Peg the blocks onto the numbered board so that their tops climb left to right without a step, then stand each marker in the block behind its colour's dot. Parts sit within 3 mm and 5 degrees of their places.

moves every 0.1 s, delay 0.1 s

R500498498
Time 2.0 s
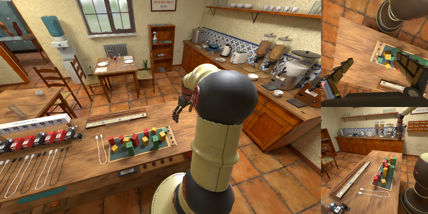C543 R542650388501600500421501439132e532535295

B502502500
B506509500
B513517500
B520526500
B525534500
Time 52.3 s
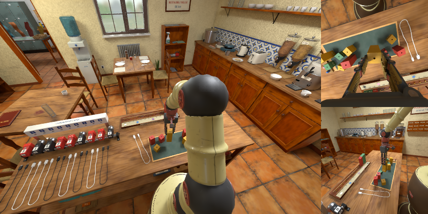C543 R519680382501600500400501494039e526542305

R474481558500465500500
R475490564500462501500
R478495565501462501500
R484501565502462501500
R489506566502461501500
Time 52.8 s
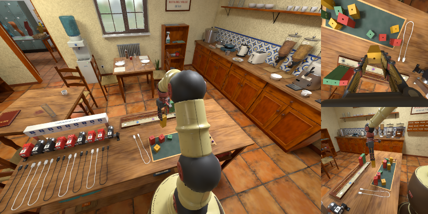C543 R507672412501600498423500437039e521549324

R494515567502461501500
R498524568502462501500
R503530565502464501500
R506531561502466501500
R508528553503470500500
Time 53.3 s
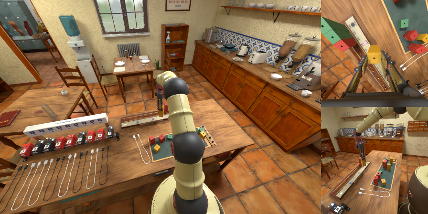C543 R504682448501600498483498402039e518572353

R508524546503474500500
R506515532503482500500
R504508517502490500500
R502501506502495500500
hold
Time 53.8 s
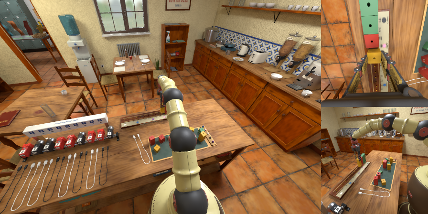C543 R507694469501600500524500403039e518595368

hold
hold
hold
hold
R502499499
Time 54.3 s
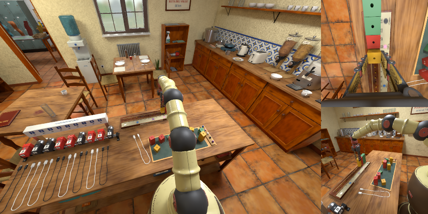C543 R507694470501600501525500403039e519595369

R504500499
R503501499
R502502499
R501502499
R500502498
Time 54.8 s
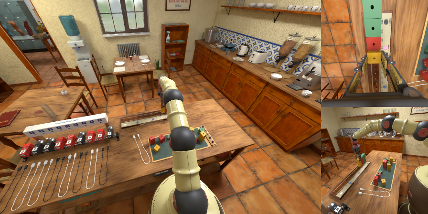C543 R508696471501600501525500403039e519596369

R500502498
R500503498
R500504498
R500504498
R500503498
